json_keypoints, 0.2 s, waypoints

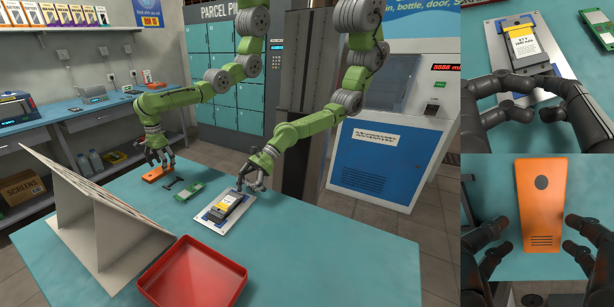R 560 -353 901, 0 0 -100, 1 -100 0, 65, tips 18 -40 146, 18 41 146, -18 41 146, -18 -41 146. L 507 8 892, 77 -27 -57, -33 -94 0, 0, tips 0 0 147, 18 -11 108, -18 -11 108, -18 11 109. Base. Camera 991 345 1357, -69 -54 -48, -59 81 -5
{"right": {"points": [560.1, -353.5, 1021.4, 559.9, -311.0, 901.4, 561.1, -396.0, 901.4], "thumb": [18.5, -40.3, 146.4], "index": [18.4, 40.7, 146.2], "middle": [-18.4, 40.6, 146.3], "ring": [-18.4, -40.6, 146.4]}, "left": {"points": [414.2, 40.4, 961.1, 503.8, -1.6, 892.5, 510.4, 17.3, 892.4], "thumb": [0.3, 0.4, 146.6], "index": [18.4, -11.1, 108.2], "middle": [-18.4, -11.1, 107.9], "ring": [-18.4, 10.9, 108.7]}, "base": [0.0, 0.0, 0.000]}

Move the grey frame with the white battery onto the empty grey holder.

{"right": {"points": [566.7, -311.7, 1041.4, 566.6, -278.1, 921.4, 567.5, -345.1, 921.3], "thumb": [18.5, -34.6, 145.9], "index": [18.4, 30.9, 145.2], "middle": [-18.4, 30.8, 145.3], "ring": [-18.4, -31.8, 145.4]}, "left": {"points": [413.6, 41.6, 961.0, 503.2, -0.7, 892.6, 509.8, 18.1, 892.5], "thumb": [0.0, -0.3, 146.7], "index": [18.4, -11.2, 108.1], "middle": [-18.4, -11.2, 107.8], "ring": [-18.4, 11.4, 108.6]}, "base": [-0.2, 0.3, 0.000]}
